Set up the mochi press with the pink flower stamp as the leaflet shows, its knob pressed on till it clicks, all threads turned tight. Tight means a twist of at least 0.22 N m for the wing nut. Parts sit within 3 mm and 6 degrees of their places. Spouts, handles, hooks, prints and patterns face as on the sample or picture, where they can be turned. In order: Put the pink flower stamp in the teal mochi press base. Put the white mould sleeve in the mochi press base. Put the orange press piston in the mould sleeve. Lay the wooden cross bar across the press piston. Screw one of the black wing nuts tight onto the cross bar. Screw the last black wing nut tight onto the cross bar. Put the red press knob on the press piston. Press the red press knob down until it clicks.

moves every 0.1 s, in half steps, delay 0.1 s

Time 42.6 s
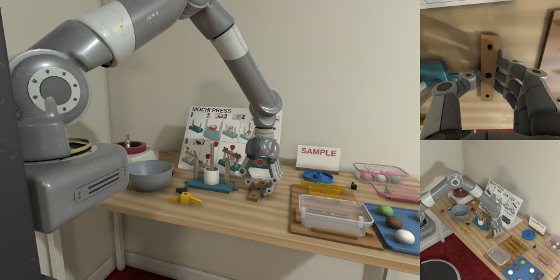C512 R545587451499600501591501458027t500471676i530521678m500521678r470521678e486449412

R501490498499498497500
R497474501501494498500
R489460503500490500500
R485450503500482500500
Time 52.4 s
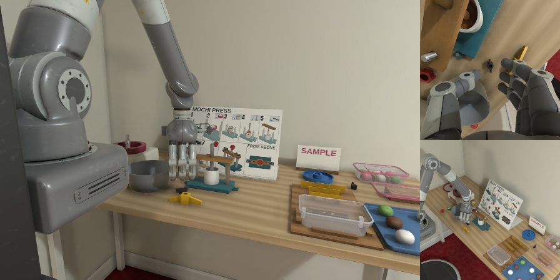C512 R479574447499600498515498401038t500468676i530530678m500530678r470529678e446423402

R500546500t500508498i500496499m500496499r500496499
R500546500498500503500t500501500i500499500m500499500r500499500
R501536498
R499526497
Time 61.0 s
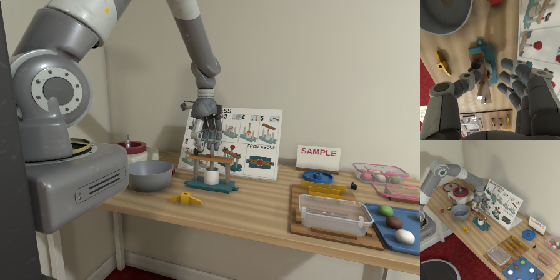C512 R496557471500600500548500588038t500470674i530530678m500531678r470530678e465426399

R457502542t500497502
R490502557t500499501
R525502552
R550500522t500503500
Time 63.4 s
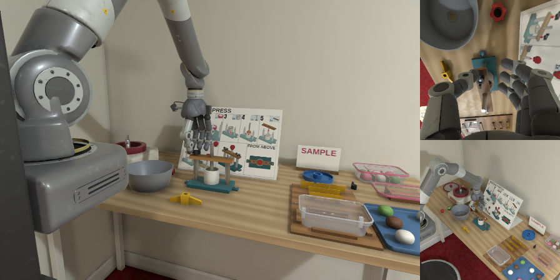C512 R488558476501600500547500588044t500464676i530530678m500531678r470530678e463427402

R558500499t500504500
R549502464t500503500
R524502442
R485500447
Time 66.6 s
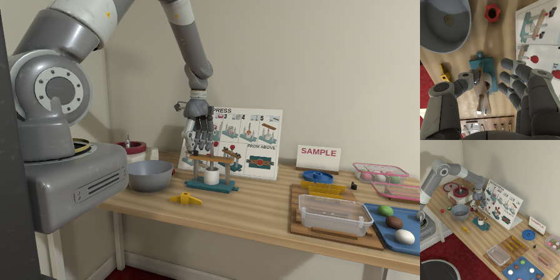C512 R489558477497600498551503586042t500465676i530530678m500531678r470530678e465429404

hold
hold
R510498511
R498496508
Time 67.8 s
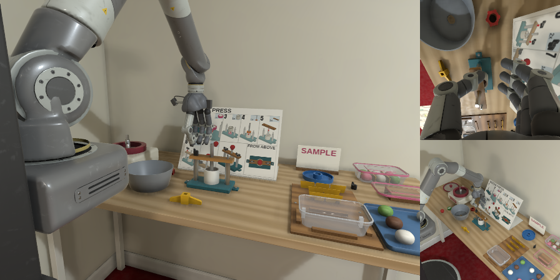C512 R488552479500600503542497591033t500474674i530530678m500531678r470530678e462426400

R528496519514462487500
R534504522513458486500
R533508524511456485500
R534512525509454484500
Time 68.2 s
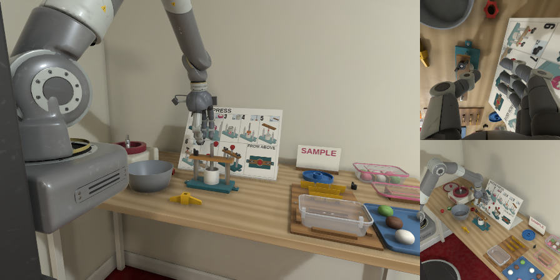C512 R494550483507599514513485598040t500468675i530530678m500531678r470530678e464425397

R534516525506454485500
R533514524505458487500
R528512519504464489500
R521508512502474489500
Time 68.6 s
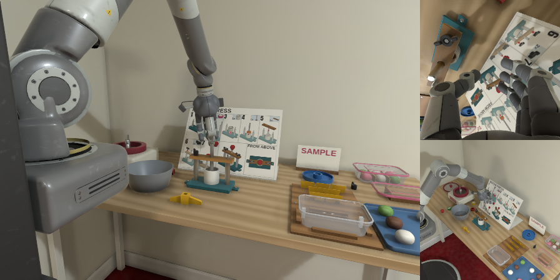C512 R502553489511597522477481595040t500468675i530530678m500531678r470530678e469427398

R513504510501484494500
R504502505
R502502501501500498500
hold
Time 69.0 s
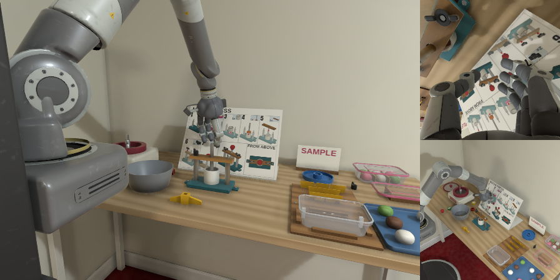C512 R505555491512596525464481591040t500468675i530530678m500531678r470530678e472429399

R498500499500500500500
hold
hold
B500500499
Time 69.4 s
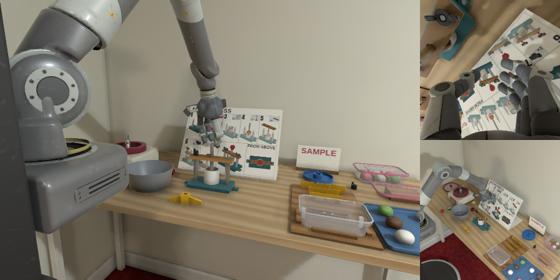C512 R505555491513596525464481591040t500468675i530530678m500531678r470530678e471429399

B504500493
B510500481
R503500502 B518499467
R504502500 B524499454
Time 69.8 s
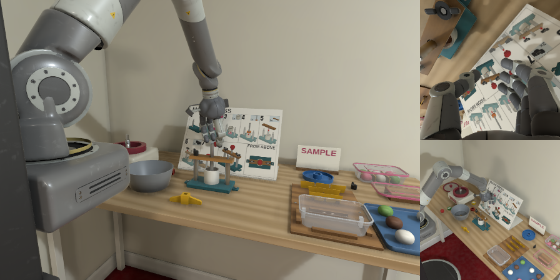C512 R509554491514596525466481592040t500468675i530530678m500531678r470530678e473429399

B529499445
B533498438
R503500499 B537498430
B539497428
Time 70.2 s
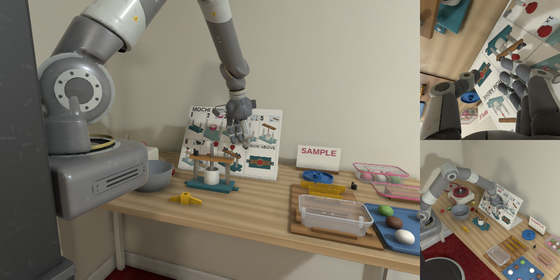C512 R538555486518596522482481596040t500468675i530530678m500531678r470530678e487429403

B539497427
B537498431
B534498436
B531498441
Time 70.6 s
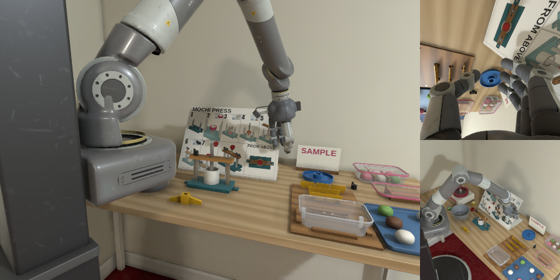C512 R576555474522596518503481598040t500468675i530530678m500531678r470530678e507429403

B526498451
B520499464
R496498502 B513499477
B506499489
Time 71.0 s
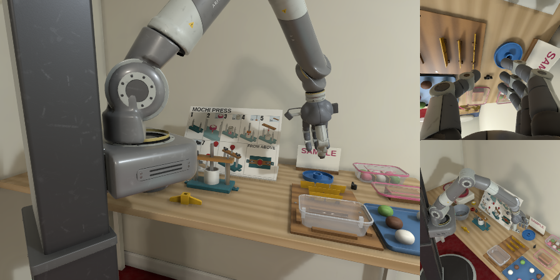C512 R599555460524596514519481596040t500468675i530530678m500531678r470530678e521429401

R496498502
hold
hold
hold
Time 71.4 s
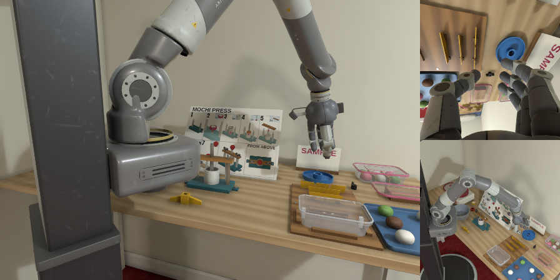C512 R601554459524596514520481596040t500468675i530530678m500531678r470530678e522429401

hold
hold
hold
R509502501498494499500 B500500500
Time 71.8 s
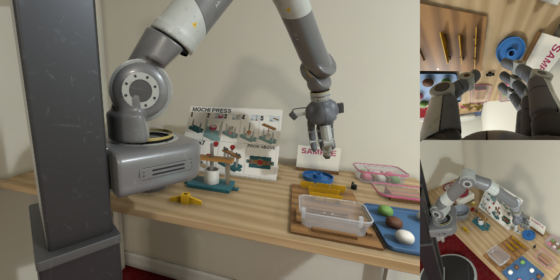C512 R601555459525596514520481596040t500468675i530530678m500531678r470530678e522429401

R518506501496484500500
R531512502492474498500
R545516503489464498500
R554520503487454499500
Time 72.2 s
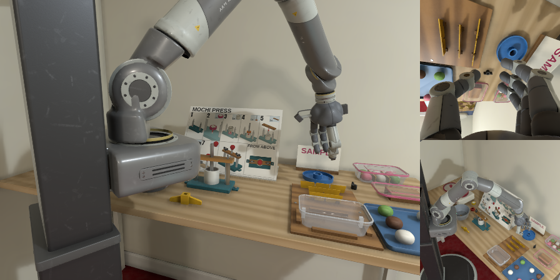C512 R606556460524596513505486599040t500468675i530530678m500531678r470530678e526432401

R561524506484448500500
R561524506484448504500
R560524507484450507500
R560524505485452510500
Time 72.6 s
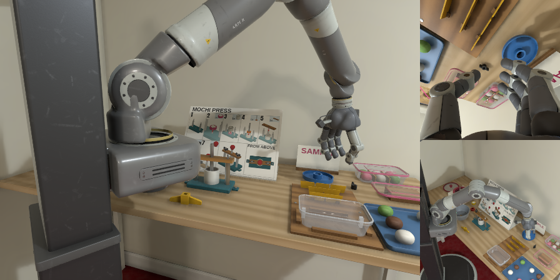C512 R619562461516598509467497594040t500468675i530530678m500531678r470530678e538444401

R554526506485454514500
R546528504486462515500
R537528503490470513500
R525524501495478509500
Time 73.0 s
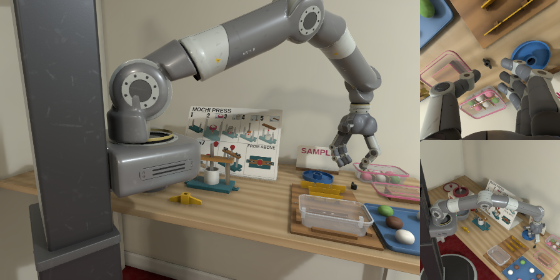C512 R630568461503600502439501579040t500468675i530530678m500531678r470530678e550463407

R515518497497488505500
R507508500499494502500
hold
hold
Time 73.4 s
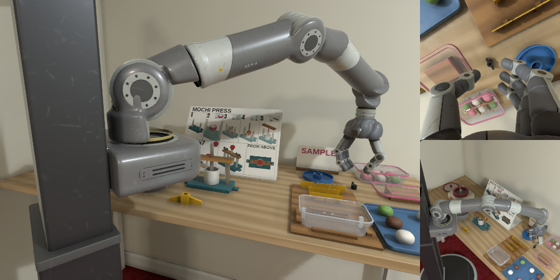C512 R633571461499600500432499574040t500468675i530530678m500531678r470530678e553474411

hold
R501508498t500503500i500497500m500496500r500497500
R499518497t500504500i500496500m500495500r500496500
R498532496m500495500
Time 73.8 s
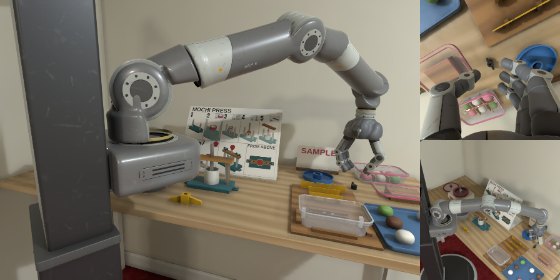C512 R633572461500600500432500574038t500469675i530529678m500529678r470529678e553474411

R499542497t500504500i500496500m500495500r500496500
R499548497i500499500m500498500r500499500
R501546498499498497500t500516495i500492498m500491497r500492498
R499538497t500505499i500498500m500497499r500498500
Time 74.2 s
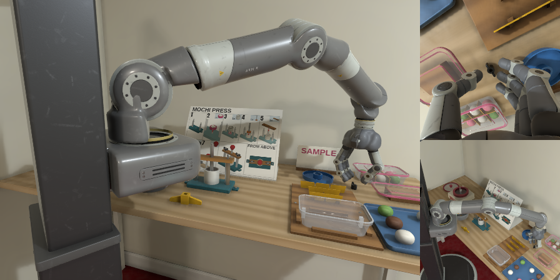C512 R633581461500600500432500574029t500473675i530525678m500525678r470525678e555478411

R500528500t500516494i500491498m500490497r500491498
R500516500t500494502i500502501m500503501r500502501
R500508500t500493503m500504502
Rt500490504m500505502
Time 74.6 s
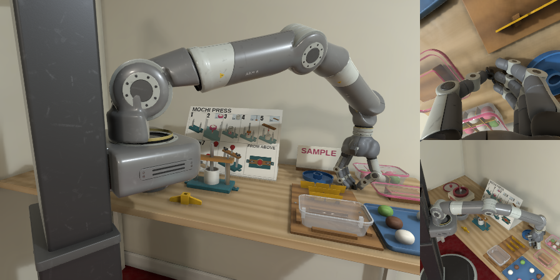C512 R633586460501600500432501573016t500481673i530520677m500521677r470520677e555481411

R500504500
Rt500498501
hold
Rt500504500i500497500m500497500r500497500
Rt500507500i500494500m500494500r500494500
Rt500504499i500499500m500498500r500499500
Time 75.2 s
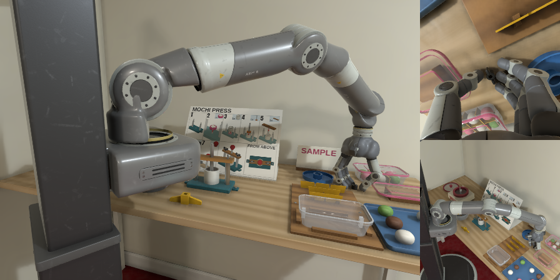C512 R633587460501600500432501573025t500475676i530523678m500523678r470523678e555481411

Rt500507497i500497499m500496499r500497499
Rt500510497i500496499m500495499r500496499
R498496499m500495499
R496488500500502500500t500506499
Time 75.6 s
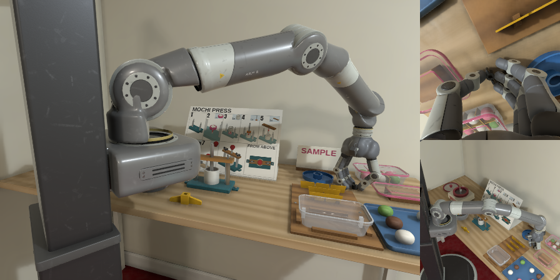C512 R633587460501600500432501573015t500481674i530519677m500519677r470519677e555481411

R488476500501504498500i500498500m500493498r500498500
R478466499503506495500t500505499i500498500m500491498r500498500
R462456498506508490500
R444454497509512489500i500498500m500491497r500498500
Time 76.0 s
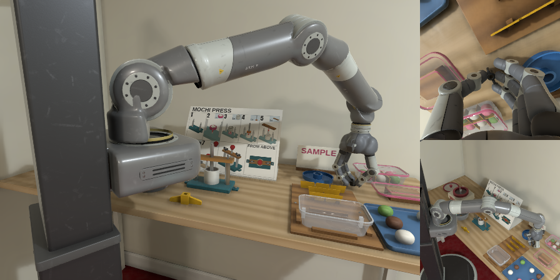C512 R630583460503600501434501575013t500483675i530515677m500520678r470515677e554474409

R428458497510516487500t500506498m500490497r500498500
R416464497510520487500i500498500e446400466
R410466496511522490500t500507498e442410473
R405470496511522493500r500499500
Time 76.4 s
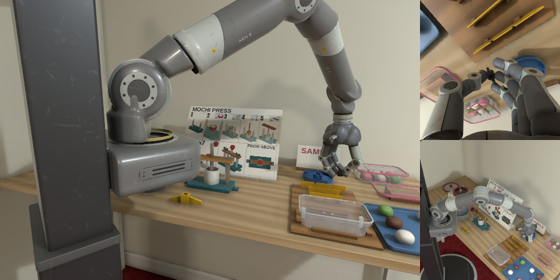C512 R616573460514599507444502583013t500483675i530513677m500520679r470513677e544451401

R401472495509522496500
R400472497507522500500
R402474498507522504500i500499500m500488497r500499500
R403476496506522506500
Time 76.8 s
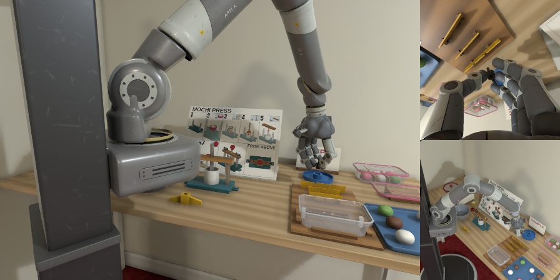C512 R594567459520597512459498591013t500484675i530512677m500520679r470513677e528433399

R403474496506524506500
R402474498505524507500
R402474498504522509500
R404476497504522509500
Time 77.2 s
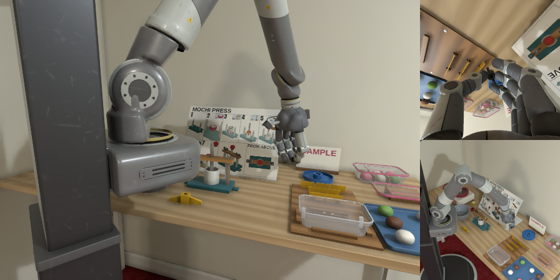C512 R572561459519597513476492597013t500484675i530512677m500519680r470512677e513422399

R403474499503522511500
R403474499500522512500
R405476500500524512500
R404476502499524513500
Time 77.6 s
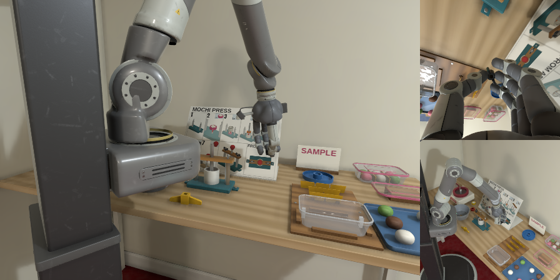C512 R551555458515598512494489599013t500484675i530512677m500519680r470512677e497415398

R403480499496522514500t500507498i500499500m500488496r500499500
R405486500494522515500
R416494502494520515500
R432504502494516515500
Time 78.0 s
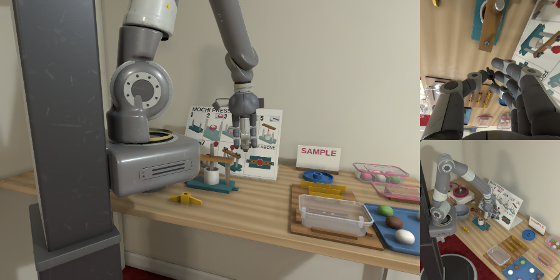C512 R529551458508599508513491599013t500484676i530511677m500519680r470511677e483411396

R452512502494512510500t500508497m500487495r500499500
R471516502496508507500
R486510501
R496504500
